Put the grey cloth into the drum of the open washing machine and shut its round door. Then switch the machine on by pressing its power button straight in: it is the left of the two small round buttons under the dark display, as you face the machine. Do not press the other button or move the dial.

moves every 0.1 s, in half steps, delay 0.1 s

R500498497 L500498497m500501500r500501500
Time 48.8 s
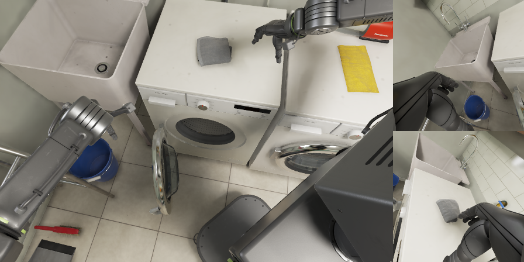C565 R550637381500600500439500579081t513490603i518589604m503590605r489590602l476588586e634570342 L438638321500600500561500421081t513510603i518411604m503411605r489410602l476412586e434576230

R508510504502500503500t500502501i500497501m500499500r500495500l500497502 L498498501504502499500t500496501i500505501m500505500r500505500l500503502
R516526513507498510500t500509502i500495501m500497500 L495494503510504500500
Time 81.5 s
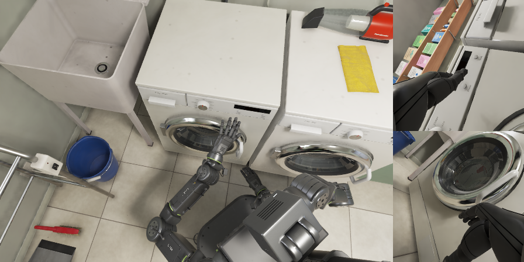C565 R562824328490589545450456575081t513490603i518589604m503590605r490589602l477586587e643757293 L526723354508536593444579475026t555422570i522385588m503381595r485392595l464412584e460753259

Lt497498499i501499499m500502502r500495496l502495496
Lt497506508i502508507m500542516r501521512l502507505
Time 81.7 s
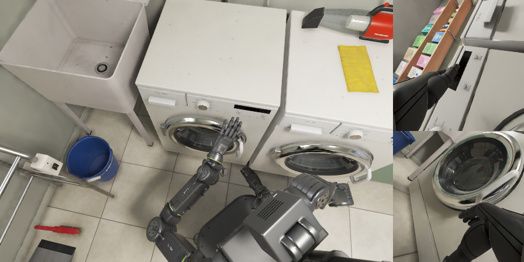C565 R562824328490589545450456575081t513490603i518589604m503590605r490589602l477586587e643757293 L526723354508536593444579475024t550415564i522381584m503376591r486384587l465401576e460753259

Lt490512513i502518514m501581498r504565509l506536512
Lt482517513i501522515m501581464r506584476l513563494
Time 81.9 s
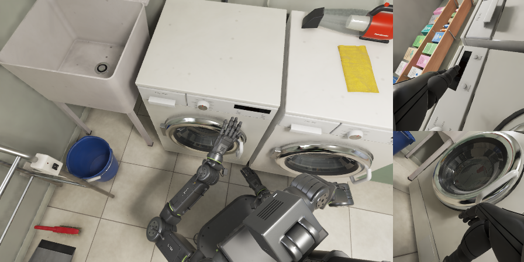C565 R562824328490589545450456575081t513490603i518589604m503590605r490589602l477586587e643757293 L526723354508536593444579475004t546420571i524389591m504417606r487408600l468412583e460753259

Lt481514508i501514509m500550451r505561453l514558467
Lt488508503i500508504r503524455l514531461
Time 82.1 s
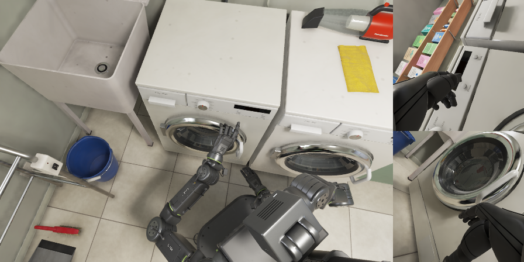C565 R562824328490589545450456575081t513490603i518589604m503590605r490589602l477586587e643757293 L526723354508536593444579474000t536428578i524400598m504462579r490460585l470453583e460753259

Lt494502499i500506503l506506473
Lt499502501m500500494r500500494l500500492
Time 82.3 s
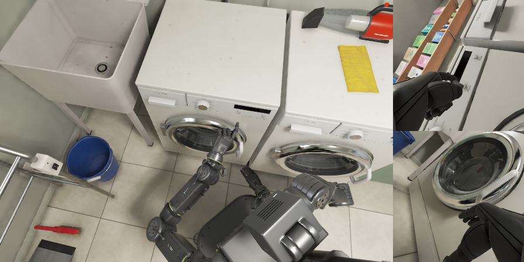C565 R562824328490589545450456575081t513490603i518589604m503590605r490589602l477586587e643757293 L526723354508536593444579475000t528433579i525404600m504467559r492469555l482469552e460753259

L501498502m500499495r500499496l500500496
L506496518t500502501
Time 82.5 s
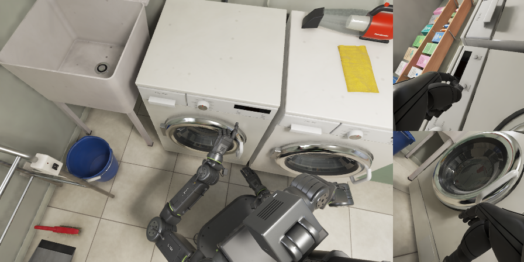C565 R562824328490589545450456575081t513490603i518589604m503590605r490589602l477586587e643757293 L526723354508536593444579474000t528433579i524407602m504467555r492469551l482469548e460753259

L511496539
L513496550
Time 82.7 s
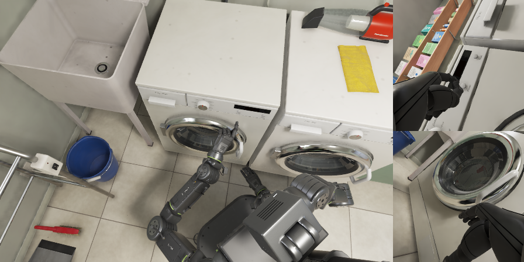C565 R562824328490589545450456575081t513490603i518589604m503590605r490589602l477586587e643757293 L527723356508536593444579474000t528434579i524408602m504466554r492468550l482469546e461753259

L512494548
L509496537
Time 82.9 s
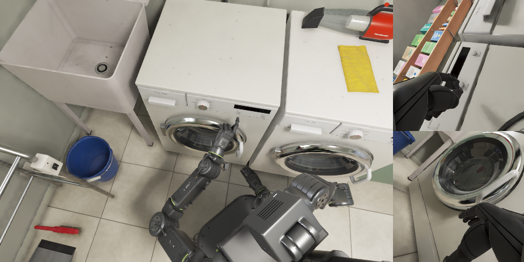C565 R562824328490589545450456575081t513490603i518589604m503590605r490589602l477586587e643757293 L528722362508536593444579474000t527434579i524408602m504466553r492468549l482469546e464751265

L507496527
L505498521
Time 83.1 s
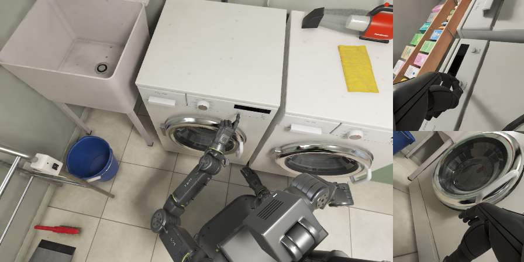C565 R562824328490589545450456575081t513490603i518589604m503590605r490589602l477586587e643757293 L529722364508536593444579475000t527434579i524408602m504466553r492468549l482469546e464751266

L503498518
hold
